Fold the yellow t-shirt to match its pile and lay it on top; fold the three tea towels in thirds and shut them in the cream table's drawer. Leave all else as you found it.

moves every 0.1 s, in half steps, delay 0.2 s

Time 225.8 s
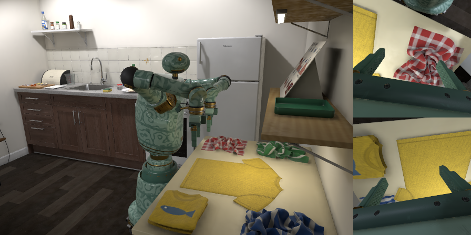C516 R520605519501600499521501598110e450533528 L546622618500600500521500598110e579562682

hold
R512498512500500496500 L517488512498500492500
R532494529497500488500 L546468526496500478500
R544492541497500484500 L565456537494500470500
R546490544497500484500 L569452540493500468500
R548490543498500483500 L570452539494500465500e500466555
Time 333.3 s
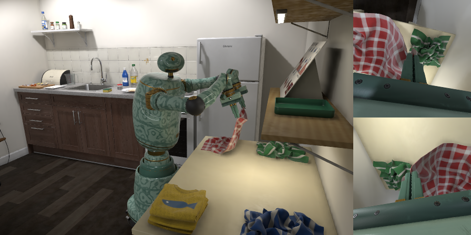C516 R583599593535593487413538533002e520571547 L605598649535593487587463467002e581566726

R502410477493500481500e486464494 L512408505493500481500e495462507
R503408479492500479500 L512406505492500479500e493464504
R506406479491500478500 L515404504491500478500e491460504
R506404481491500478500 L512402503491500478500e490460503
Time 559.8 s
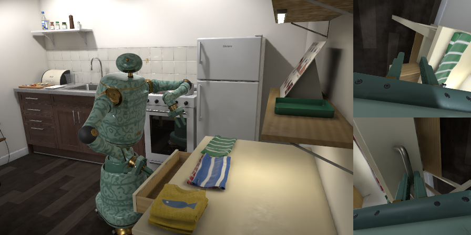C516 R464679577584544468459590515010e385606552 L507638680544588482582453467034e516578754

hold
R480498505500502500506
R465498510
R453498514e487494500
R450498516e487494500
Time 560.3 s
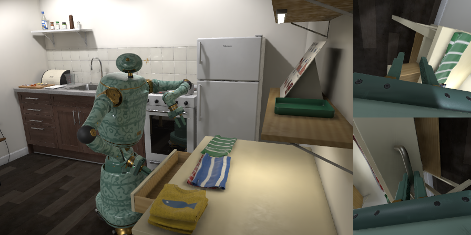C516 R462679578584544468459590515010e383606552 L507638680544588482582453467034e516578754

R448498517e484494499
R448498517
R452498515
R453498514
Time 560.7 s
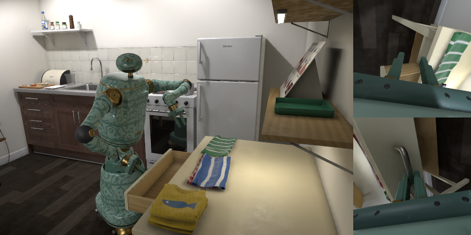C516 R453679581584543468459590515010e381606552 L507638680543588482582453467034e516578754

R455498513
R457498512
R457498512
R459498511
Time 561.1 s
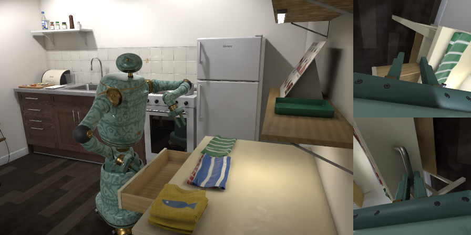C516 R445679584584543468459590515010e379606553 L507638680544588482582453467034e516578754

R459498511
R461498510
R462498510
R464498509
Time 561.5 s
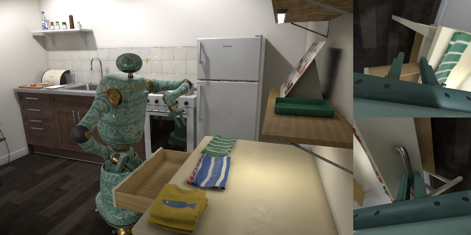C516 R437679587584543468459590515010e375606554 L507638680544588482582453467034e516578754

R474498506
hold
hold
R483498502
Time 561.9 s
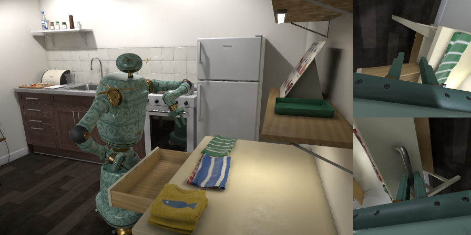C516 R433679589584544468459590515010e374607554 L507638680544588482582453467034e516578754

R471496505
R466496508
R468496507
R468496507
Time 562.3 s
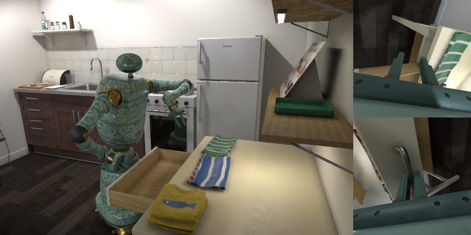C516 R430679590584544468459590515010e373607555 L507638680544588482582453467034e516578754

R468496507
R470496506
R471496505
R478496504
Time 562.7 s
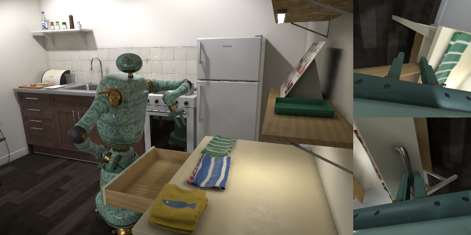C516 R425679592584544468459590515010e371608556 L507638680544588482582453467034e516578754

hold
hold
hold
R492496497502500499522
hold
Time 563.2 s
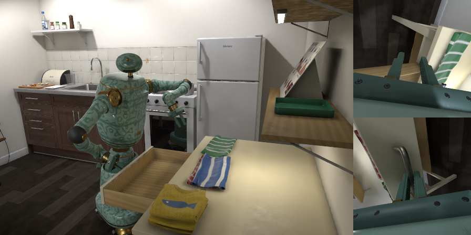C516 R423679593584544468459590515010e371608556 L507638680544588482582453467034e516578754

hold
hold
R487494506499496498500e502500499
R459482516497490495500e493494499
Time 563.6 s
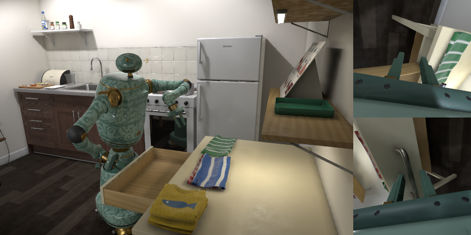C516 R422679593584544469459590516032e370607556 L507638680544588482582453467034e516578754

R452474517496482493503
R472472507499474494500
R490472498500468496500
R496474495500466496500
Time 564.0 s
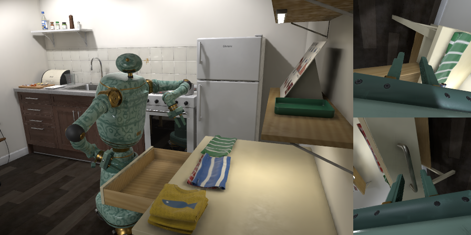C516 R415674595589540479461592509035e369602554 L507638680544588482582453467034e516578754

R493474495500466496500
R493472495501466497500
R496468493499466498503
R502464490501464497500
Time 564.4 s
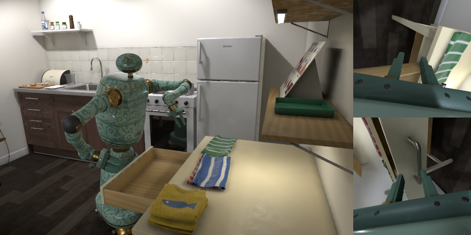C516 R413669594592538501462592500035e367589551 L507638680544588482582453467034e516578754

R510462488501462497500
R521462488500462500500
R533460486498468501500
R544462485498476505500
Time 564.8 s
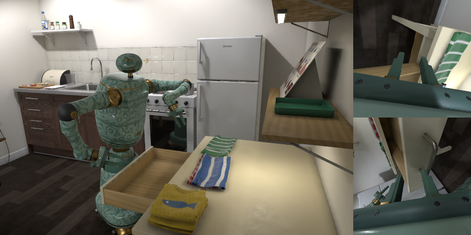C516 R415661592589538526464593490038e363573552 L507638680544588482582453467034e516578754

R563468487497484508503
R585470487495492512500e489468510
R599474489494500514500
R601478493494504516500
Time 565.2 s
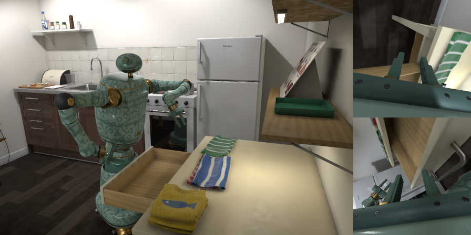C516 R429654588582544536460590483041e362563554 L507638680544588482582453467034e516578754

R586484498495506513504
R558488501496508511500
R539492503497508508500
R533496504499508507500
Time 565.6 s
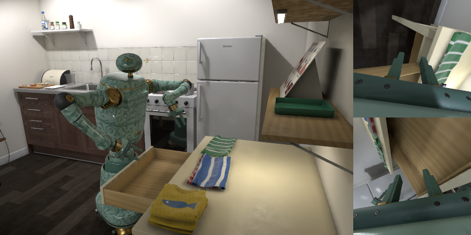C516 R447651587579553531451585481045e361565553 L507638680544588482582453467034e516578754

R534496506499506507500
R534494506499506507500
R537494507497508508500
R539496507495508509500
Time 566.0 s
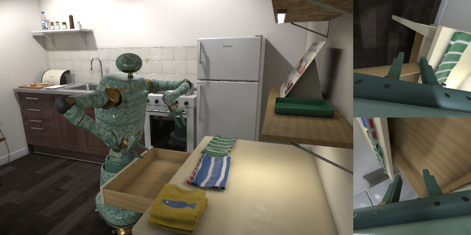C516 R455650588578557527445582483045e363568552 L507638680544588482582453467034e516578754

R541496511497508508500
R543494510497510508503
R546494511495510509500
R550494511496510511500
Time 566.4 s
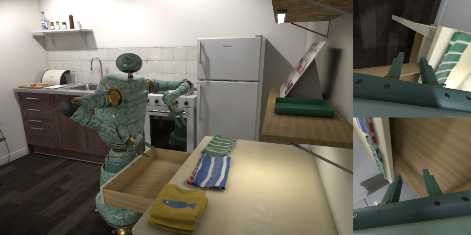C516 R463649590575562520439578485048e371572549 L507638680544588482582453467034e516578754

R550494511498512510500e508604507
R554496514497512512500e520624514
R565496519496514515500
R579494524497516517503 L506500499500500500503
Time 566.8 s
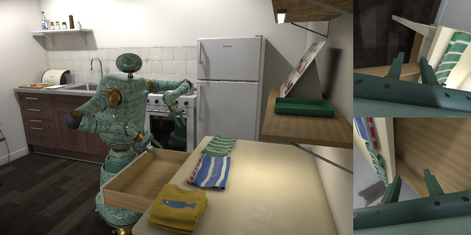C516 R474648592571569513432573489048e374593550 L507638680544588482582453467034e516578754

R583494524498518519500 L531502496502500504500
R580494523499520521503 L556502492504500507500
R576494523500522522500 L570502493503498510500
R573494522500522522500 L573502491503498510503
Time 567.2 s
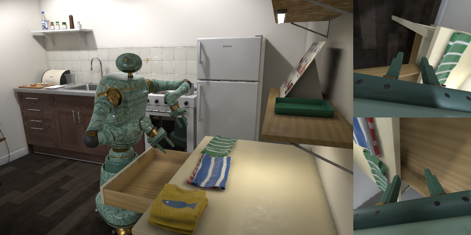C516 R491647596563578504422563498053e396617557 L513638679541590483583455467037e516578756

R570494521500520522500 L575504490504498509500
R566496521501520520500 L574504488504500509503
R563496520500520518500 L573504486504500509500
R560496518500518518503 L573506486504498509500
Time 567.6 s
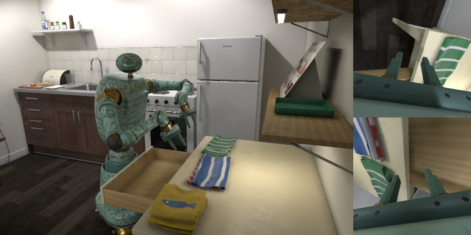C516 R507646601549587497414549512053e422621565 L529639677534593487587463466043e515578756

R558496514502518517500 L572506487503498510500
R554498511502518517500 L569508486502500508503
R553498508501516515500 L565510486504500507500
R550498507502514513500 L563514487504500509500
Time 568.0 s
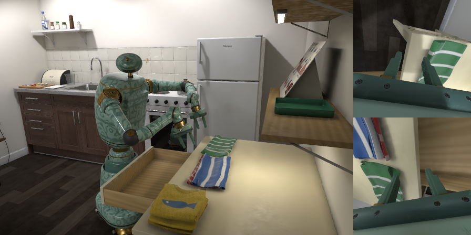C516 R520646604536593492410537524056e440617574 L544641673527596490589471466046e517580750

R546502504502510513500 L558516487504500507500
R543504501504506513500 L554518487504500507500
R538506501504504513500 L546516489503500505500
R535508499503504512500 L539514490503500505500
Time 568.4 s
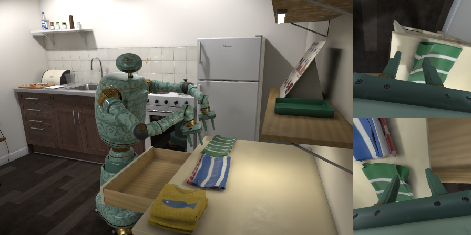C516 R530646605525596491409526532056e452612582 L557645670520598493591479465046e518583741

R530508498504504509500 L531512491502500504500
R524508499504502507500 L523510493501498502500
R513502500 L512504497
R504500500 L504500498500500500500
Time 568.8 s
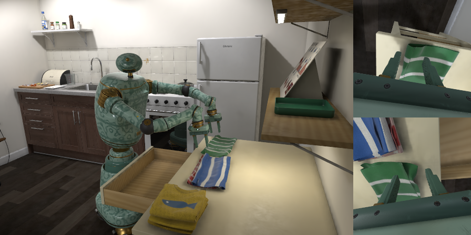C516 R536648605516598494408517535056e459608589 L564648668516598494592483465046e518585733

hold
L498498501
R500500500500500500503 L499500503500500500504
R504506498502500504500 L503506501502500504500
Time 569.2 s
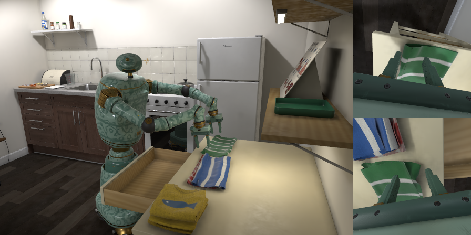C516 R537648605516598494408517535056e459607590 L565648668516599494592483465046e518585733

R507512496504500507504 L505512497503500505500
R509516496502500508500 L507518496504500507500
R507518496502500508500 L504520498504500507500
R505520497504500507500 L502520499504500507500
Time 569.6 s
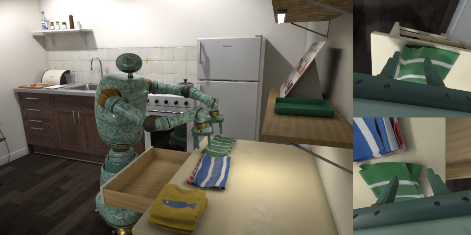C516 R539651604512599496407513535061e461606593 L566651668512599496593487465050e517587729

R504520498503502505500 L500518500503500505500
R502518499502502504500 L499518498502500504500
R500516500500500504500 L500518500502500504500
R500514500502500504500 L500514500
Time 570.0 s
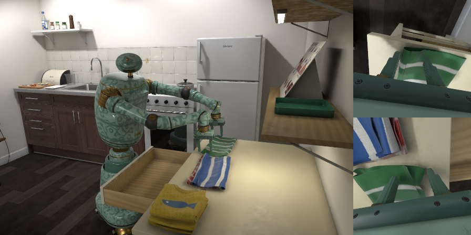C516 R540656604507600498407508536061e464604597 L566655667508600498593492464050e516589724

R500512500 L498510501501500502500
R500506500501500502500
R498502501 L498502501500500500503
L500502500
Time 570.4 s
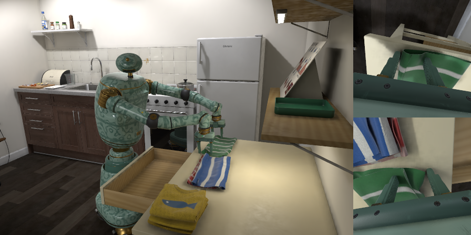C516 R540658604505600499407505535061e465603599 L566657667506600498593494464050e516590722

hold
hold
R498502501500500500500
hold
L500502500500500500500
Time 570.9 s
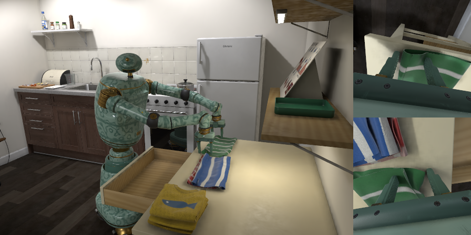C516 R540658604505600498407505535061e465603599 L566657667506600498593494464053e516590722

hold
hold
R502500499499500498493 L502500499498500496493
R505500497498500496485 L505500497497500495486
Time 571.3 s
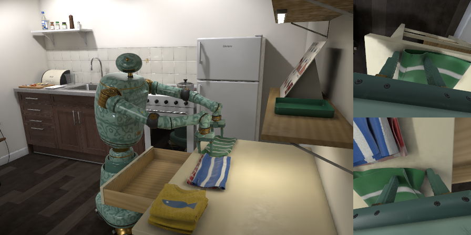C516 R540658604505600498407505535061e465603599 L566657667505600498593494464053e516590722

R507500496497500495500 L507500496499500494500
R507500496499500494490 L507500496499500494492
R507500496499500494490 L507500496496500493500
R509500496496500493493 L508500498496498493493
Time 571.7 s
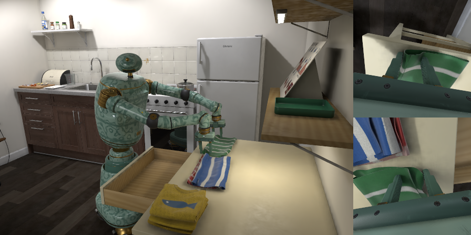C516 R541658603508600497407509535036e464604598 L567657667509600497593491464032e516590723

R510500497496500493500 L510500497496498493500
R510500497499500494492 L507500496497500495493
R510502497499500494500 L507500496497500495500
R507500496496500493492 L508500498499500494494
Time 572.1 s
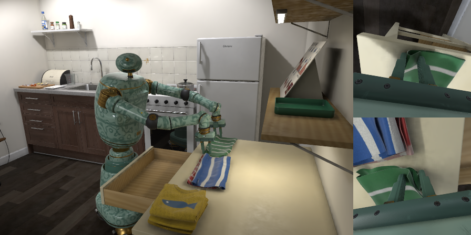C516 R543657603513599495407513535021e464604597 L569657666513599495593486465018e516591724

R508502498496500493500 L508502498499500494500
R508502498498500492494 L505502497497502495495
R510502497499500494500 L507502496496500493500
R508506494497500495500 L507500496497500495495
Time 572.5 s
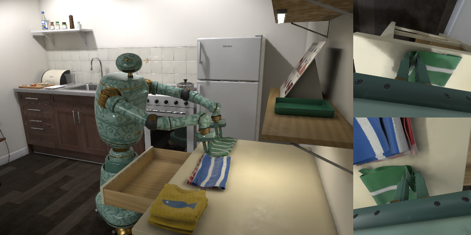C516 R545657602517598494408519535010e463605596 L570657666517598494592482465005e516591725

R505506496497500495500 L504500500499500494500
R501504497497500495500 L500500500497500495500
L500500500498500496500
hold
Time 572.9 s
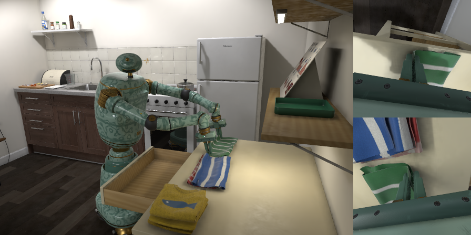C516 R546657601522597492409523534008e462606595 L571657665522597492591477465003e516591727

R497504499
hold
hold
R499500498 L500496500
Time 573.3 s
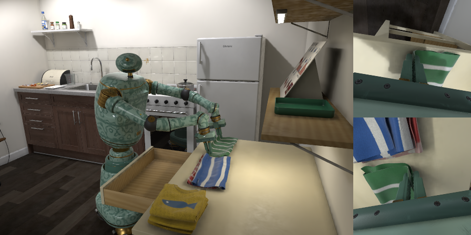C516 R546657601523597491409524534009e462607595 L572657665522597492591476465003e516591727

R501480497 L502476499
R501456497501500502500 L502452499501500502500
R502440499502500504495 L500438500502500504500e506462499
R502434499504500507500 L500434500504500507500
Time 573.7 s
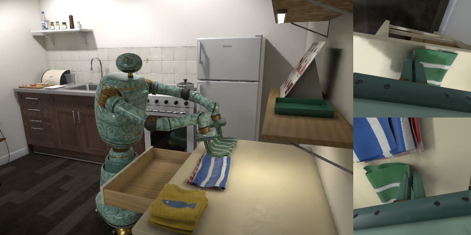C516 R546653601522597492409524534007e462605594 L572652665522597492591477465003e517589728

R500432500503500510500 L498432501503498510500
R496434500503500510500 L496434502502498508500
R486432503 L485432505503500505500
R473430509502500504500 L473432509503500505500
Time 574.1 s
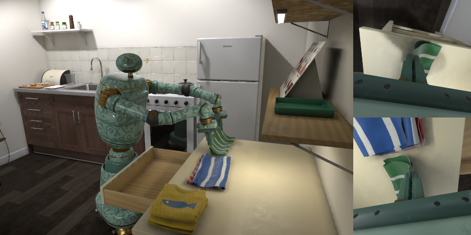C516 R546639601516598494408518535004e466597596 L572639665517598494592482465003e518581726

R463440511501500506500 L461442512501500506500
R455454513 L454454516501500506500
R446470517 L446470517
R440482518 L440480518
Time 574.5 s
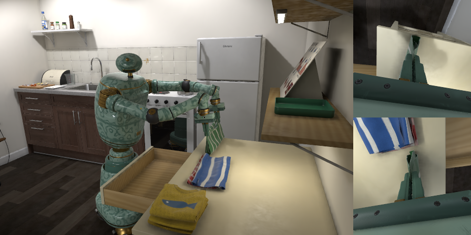C516 R540627603514599495407515535004e465595591 L565626668514599495592485465003e518574732

R436490520 L435488518e497480548
R436494520502500504500 L436494520
R438498519 L438498519
R444500517 L444500517
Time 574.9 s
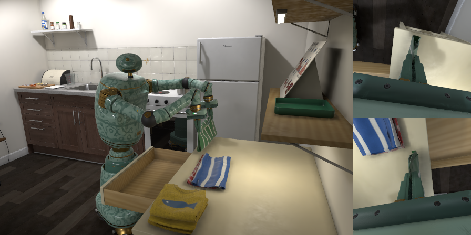C516 R529624607514599494408515535004e460597584 L554623671514599495592485465003e518571740

R448504517 L449502514
R450504516 L453502514
R455504513 L458502514
R461504512 L463504511
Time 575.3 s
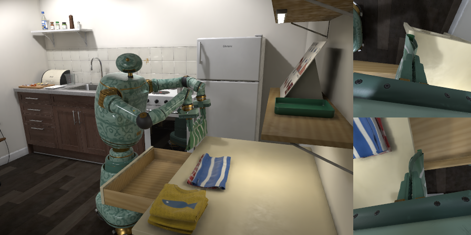C516 R517624611514599495407515535004e454597575 L541623675514599495592486465003e517569749

R468506511 L469504509
R475506508 L474504506
R484502503 L485500505
L495500503
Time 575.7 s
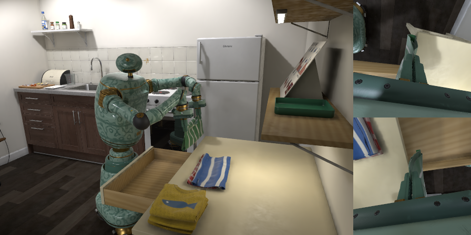C516 R510625613514599495407514535004e451596571 L535624678514599496592486465003e516569752

hold
R500500500
hold
hold
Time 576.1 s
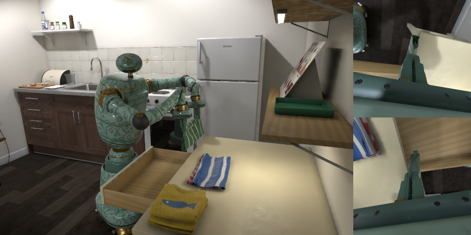C516 R509625613513599495407514535004e451596571 L534625678513599496593486465003e516569752

hold
L499498503
hold
hold
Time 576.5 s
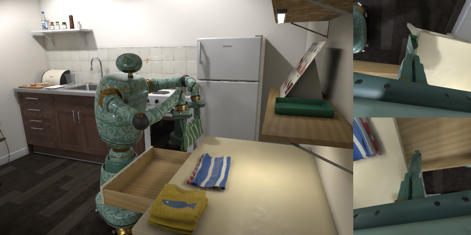C516 R509625613513599495407514535004e451596571 L534625678513599496593486465003e516569752

hold
hold
hold
hold
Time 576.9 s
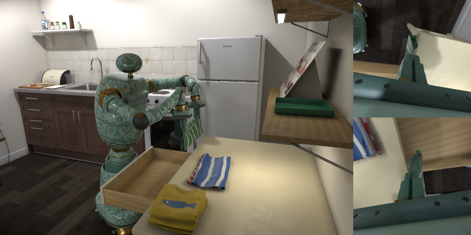C516 R509625613513599495407514535004e451596571 L534624678513599496593486465003e516569752

hold
hold
hold
hold
